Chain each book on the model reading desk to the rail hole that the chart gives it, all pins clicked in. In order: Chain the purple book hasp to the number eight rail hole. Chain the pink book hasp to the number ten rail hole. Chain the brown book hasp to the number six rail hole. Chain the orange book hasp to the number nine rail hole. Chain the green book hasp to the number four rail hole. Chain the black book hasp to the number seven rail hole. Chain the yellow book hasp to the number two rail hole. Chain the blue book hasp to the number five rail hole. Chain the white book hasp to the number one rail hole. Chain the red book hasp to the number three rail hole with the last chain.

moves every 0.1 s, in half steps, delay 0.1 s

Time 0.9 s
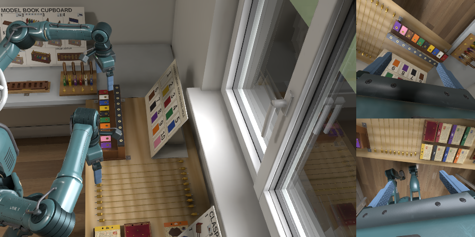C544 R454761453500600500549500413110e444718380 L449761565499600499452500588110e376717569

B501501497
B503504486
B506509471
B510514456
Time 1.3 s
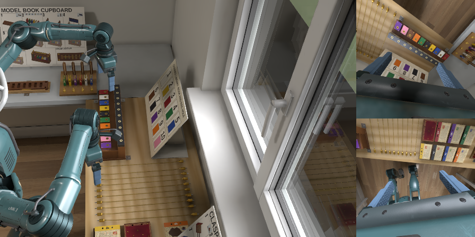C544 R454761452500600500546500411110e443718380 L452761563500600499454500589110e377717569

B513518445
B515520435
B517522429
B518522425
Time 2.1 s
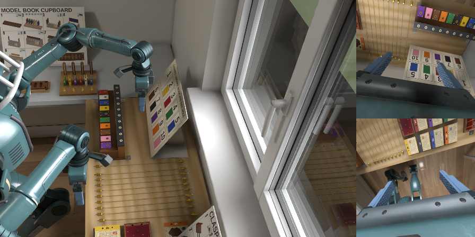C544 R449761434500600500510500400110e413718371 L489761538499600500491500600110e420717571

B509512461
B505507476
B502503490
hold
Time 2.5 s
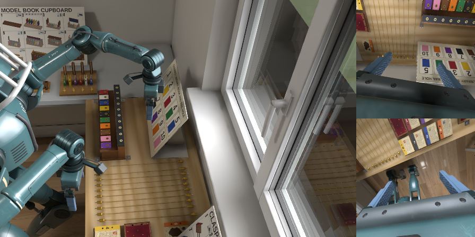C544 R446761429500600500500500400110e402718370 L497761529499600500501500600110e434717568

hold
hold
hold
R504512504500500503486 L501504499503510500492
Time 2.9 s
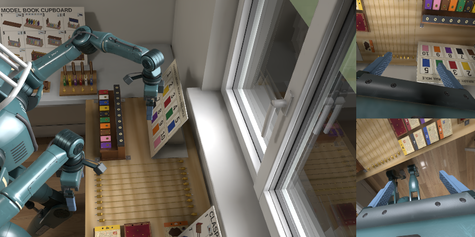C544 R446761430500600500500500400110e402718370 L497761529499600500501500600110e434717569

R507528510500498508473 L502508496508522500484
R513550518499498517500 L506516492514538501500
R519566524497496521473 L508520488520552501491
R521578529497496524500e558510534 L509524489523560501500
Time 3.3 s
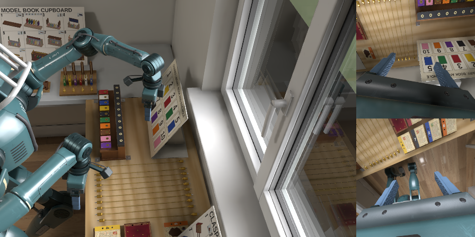C544 R448768432492600499501499400083e406719372 L497763528500600507521493598090e436718566

R522582531499496525477e562514539 L509526486524564503492e510502469
R522582531500496527500e566522543 L509526486524566503500e509500471
R522582531499496525481e566530546 L512524486525566501491e507502475
R524582532500496524500e565536549 L512524486525566501500e507504481
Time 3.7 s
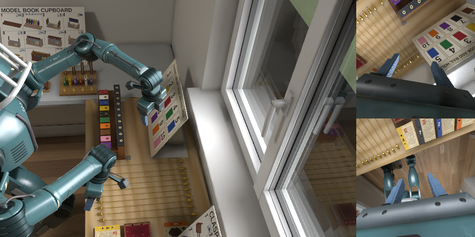C544 R453786438473596497504498400052e420722381 L499768525505597523563479575074e438719560

R524582532500496524482e564542553 L512524484525566501492e504502483
R522582531499496525500e562548557 L512524484523566501500e503502489
R522582531499496525483e558556561 L512524484523566501492e502502493
R522582531499496525500e555562564 L512524484524566503500e503502495
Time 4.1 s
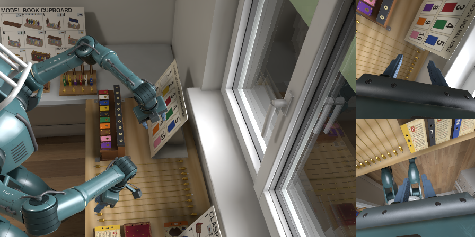C544 R457803445455589495508498400025e434731392 L502773522519592534590470532058e439719556

R522580531499496525500e547568568 L514524482525566501492e502502496
R521578529500494524500e542570570 L515524481525566501500e501502499
R520574528499496523500 L514522479523566501491e500502503
R518566526499496520500 L514522479523566501500
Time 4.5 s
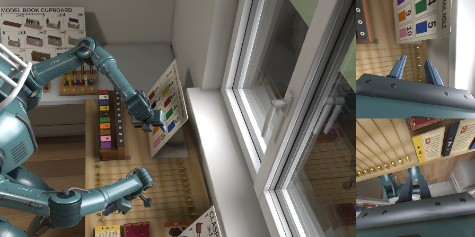C544 R462820451439579492512499401017e444745407 L505779518535586537593470480042e440720555

R517558522499496517500 L514524479523566501492
R513542515499498511500 L513524478524566503500
R508528509498500507500 L511524477525566501492e500502508
R504514504500500503500 L511524477524566500500e500502508
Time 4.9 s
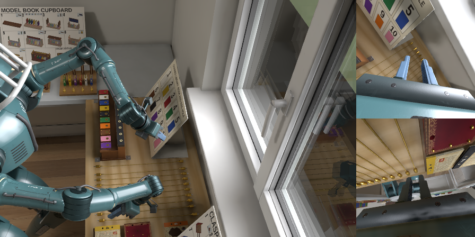C544 R465830455430571490513500401017e448759420 L508784513551581530572479434025e440721557

L511524477523564501496e501504513
L511524477523562501500
L508522476523558501500
L505518482517546501500
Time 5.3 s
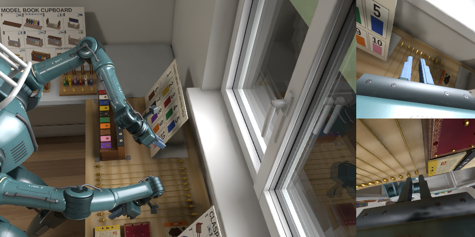C544 R465832456430571490513500401017e448761422 L510789508561577517534493406017e440722560

L505512490510530502500
L502506496504514502500
hold
hold
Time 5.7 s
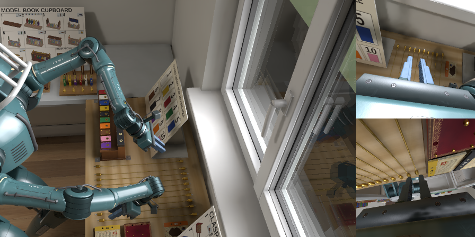C544 R465832456430571490513500401017e448761422 L511791507563577511516500401017e440724561

hold
R496502498
R489506497
R482512495
R478518493500498500500
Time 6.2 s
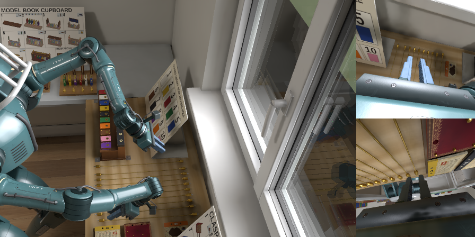C544 R464833455430571490513500401017e448761421 L511791506563577511516500401017e440724561

R475524493
R476524494
R480518496
R489512497
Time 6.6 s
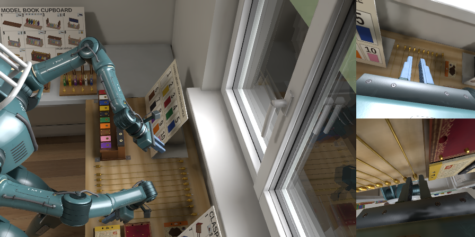C544 R459837454430571490514500401017e447762417 L511791506563577511516500401017e440724561

R494508500
R499504501500500500483
R500500500
hold
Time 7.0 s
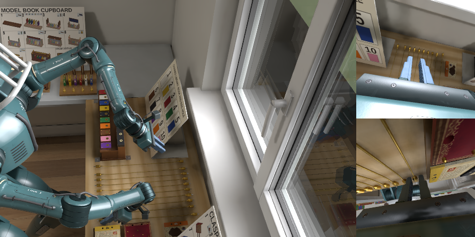C544 R458839454430571490514500401012e447763416 L511791506563577511516500401017e440724561

hold
R500498500
R500494500
R499486501502500496500
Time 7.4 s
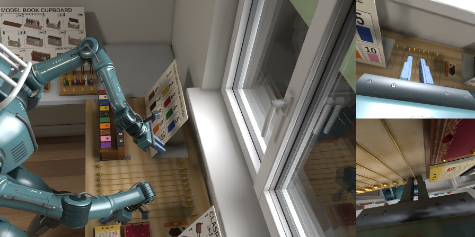C544 R458838454430571490514500401010e447763416 L511791506563577511516500401017e440724561

R493476501505494485500
R483468502509490471500
R476464506514484455500e478420434 L500498500
R471464507518480446500e467412427 L500500497
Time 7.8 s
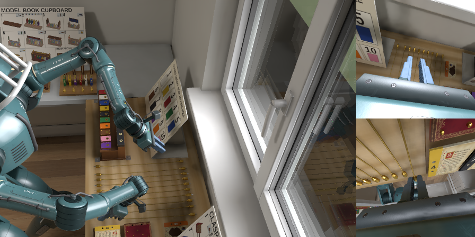C544 R455833454442581490520502402010e446756410 L511791506563577511516500401017e440724561

R467462508520476439500e460416431 L502508485500502497500
R466460509522476437500e453424432 L503518465500502494500
R466458509522476437500 L505536434500502492500
R467460511520478442500 L507550403501504489500e523532409
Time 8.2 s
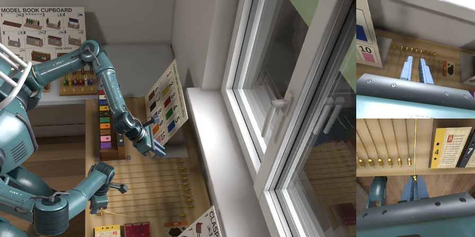C544 R449825456485599498538504407010e438738396 L512793501565575510515500401017e442725558

R474468510517482456500 L509560382502506487500e522544389
R481478506511488471500 L511562377501506486500e516556383
R490490504505494485500 L509570384501506486500e511574393
L507578397501506486500e509604420
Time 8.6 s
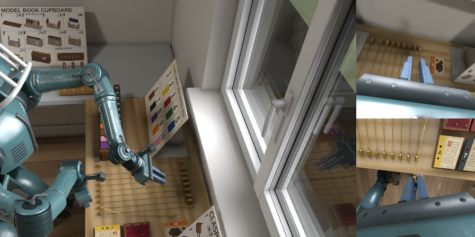C544 R444818458514599509549501413010e430730388 L514806477572569508512500401017e446734537

L505592425501504489500e506622444
Re500500500 L505604455499504493500e499620463
L503588476500504494500e495596480
L502564490499502496500e495572491
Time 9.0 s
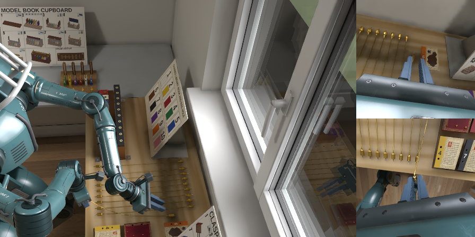C544 R444818458515598509549500413010e430729387 L515826463576564507509500400017e447757523

L501532499
L501512501
R500500500
L500500500
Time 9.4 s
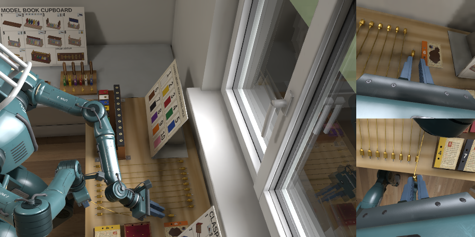C544 R444818458515598509549500413010e430730387 L515832462578563506508499400017e446766522

hold
hold
L504504502
L511506506501500499500
L519512510
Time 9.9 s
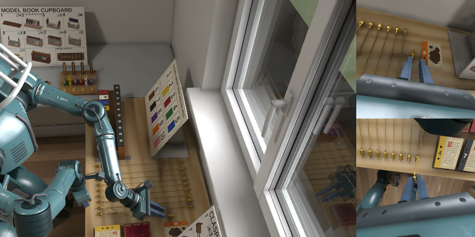C544 R444818458515598509549500413010e430730387 L515832463578563506508499400017e446766522

L526516511
L529522509501498501500
L528522507
L520518504500500500500
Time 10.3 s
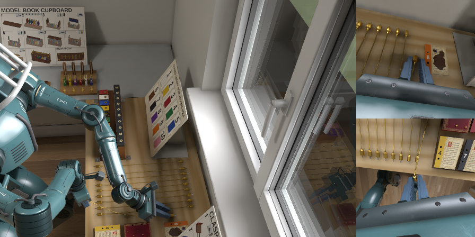C544 R444818458515598509549500413010e430729387 L521836465577563508509501400017e445770521

L513512502
hold
L501502499500500500483
hold
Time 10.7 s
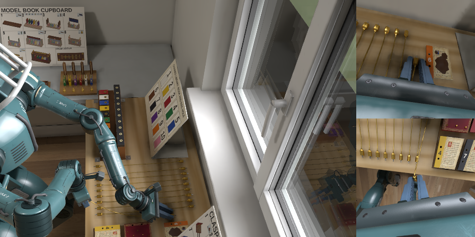C544 R444818458515598509549500413010e430729387 L523838465578563507509500400017e444772519

L500500500
hold
hold
L499494501
L493484504499498501500
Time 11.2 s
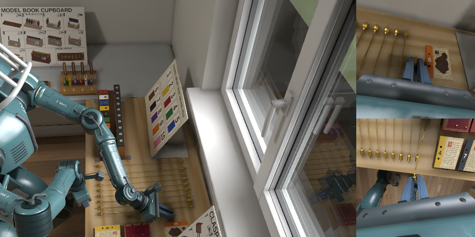C544 R444818458515598509549500413010e430730387 L523838465577563507509500400010e444772519

R504496504 L482468519493492507500
R507492510500498497500 L468452539488484514500
R513482521503498495500 L454438566479474522500
R521474529506498492500 L442430585471466531500e522434612
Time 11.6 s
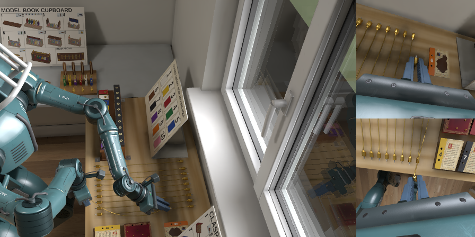C544 R445817460516598509550500413010e430729388 L518831471573568509517495402010e447766526

R524470535506498492500e503494506 L437424594467462535500e510436622
R523470538505496490500e507484520 L434424597468462537500
R523468538505496490500e509480525 L432426598468460537500
R526468538506496489500e506482522 L431430600467460538500
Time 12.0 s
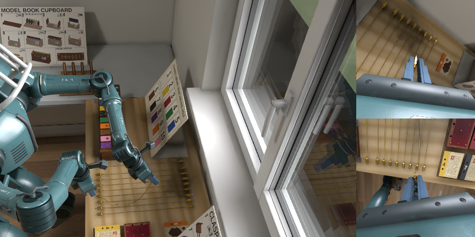C544 R450811467522597513551500414010e431727391 L505815490552585507545480413010e450754551

R525470537506498492500 L428442602467460538500
R526466538508498490500 L425454605465460539500
R526464541506496489500 L421464609464458538500
R526466541506496489500 L418468609465458539500
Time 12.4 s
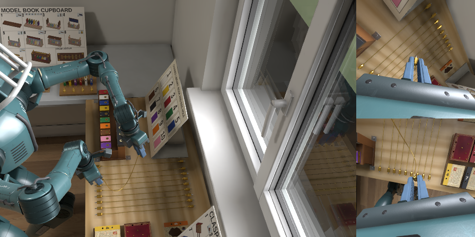C544 R455804475528594519553501415010e432724396 L489803511527596496573476436010e442749577

R526466541505496490500 L418470609465458539500
R528466540506496489500 L419470608465458539500
R526466538506498489500 L422470605467460538500e394506595
R522468537506498492500 L427472598467464535500
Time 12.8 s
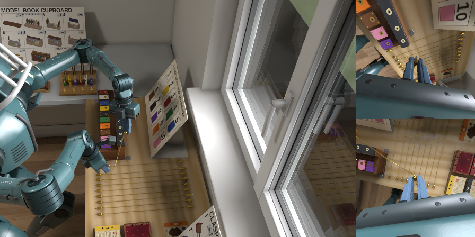C544 R461797484535591523556500417010e434722401 L472796534506597476593486467010e425753602

R518476529505498493500 L444476575474472528500
R512484519503498495500 L462484550483480520500
R507492507 L482492525
L492498510497496503500
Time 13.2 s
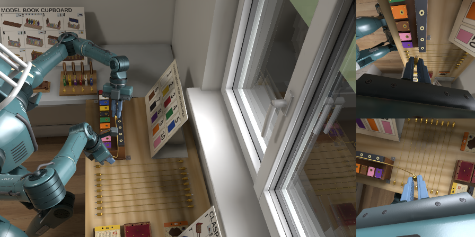C544 R464792489539588526556499417010e434720404 L462792548495592461599499486010e407754614

L499500501499500501500
hold
hold
hold
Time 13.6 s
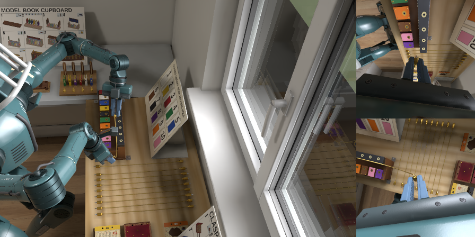C544 R465792489539588526556499417010e434720404 L461792548495591460599500486010e406754615

hold
hold
hold
hold
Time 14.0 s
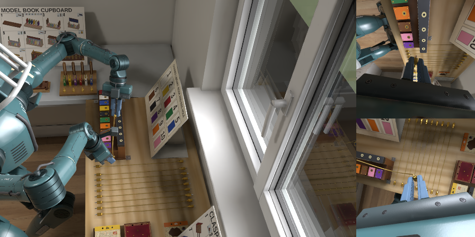C544 R465792489539588526556499417010e434720404 L461792548495591460599500486010e406754615

hold
hold
hold
hold
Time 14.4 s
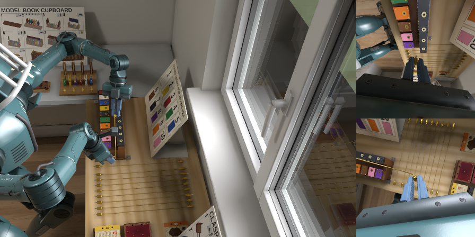C544 R465792489539588526556499417010e434720404 L461792548495591460599500486010e406754615

hold
hold
hold
hold
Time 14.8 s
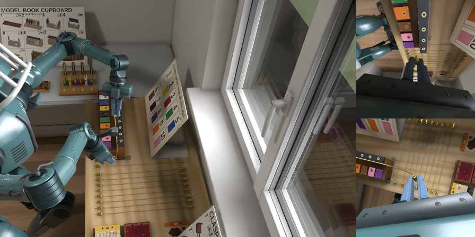C544 R465792489539588526556499417010e434720404 L461792548495591460599500486010e406754615

hold
hold
hold
hold
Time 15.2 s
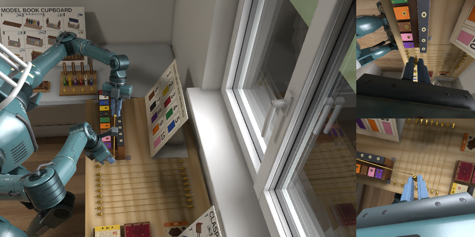C544 R465792489539588526556499417010e434720404 L461792548495591460599500486010e406754615

hold
hold
hold
R501506507501500499500 L498510504496500501500
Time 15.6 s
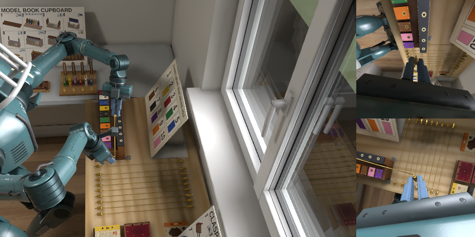C544 R465792489539588526556499417010e434720404 L461792548495591460599500486010e406754615

R499514517503500497500 L498524510489500502500
R498526531504500496500e513504529 L499542517479500503500
R496534544506500492500 L497552521471500504500
R495538566509500486500 L500554524471498504500
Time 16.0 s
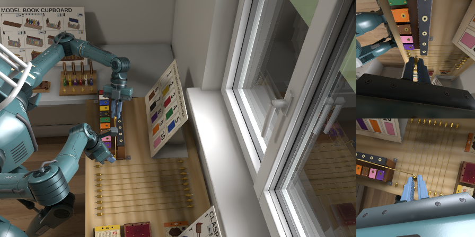C544 R464796494541587528556500417010e436721408 L461798550493586450599500486010e402756616

R491538589512500481500 L507546523476498503500
R487536611515500478500 L515534519486500502500
R484534622517500477500 L519522515
R480534618515500481500 L516512509
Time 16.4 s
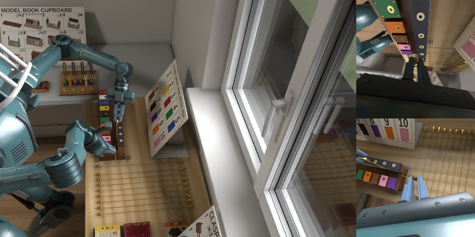C544 R462804514552578535556500417010e442726425 L463807555492578438599500487010e398760618

R475534601512500486500 L512506505500500500500
R469532571
R468528542
R474520518
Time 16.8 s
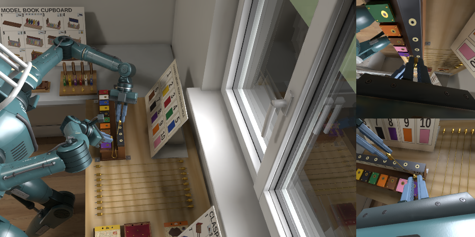C544 R457811532558571540556501417010e444736446 L465808556492578438599500487010e400761617

R481512506 L500500500
hold
R497502500
hold
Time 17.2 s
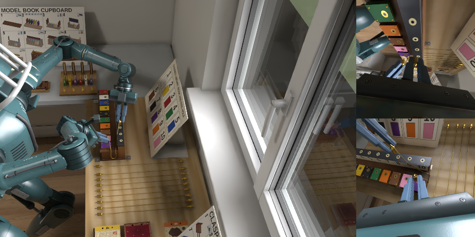C544 R453813534558571540557501417010e444738450 L465808556492578438599500487010e400761617

hold
hold
hold
hold
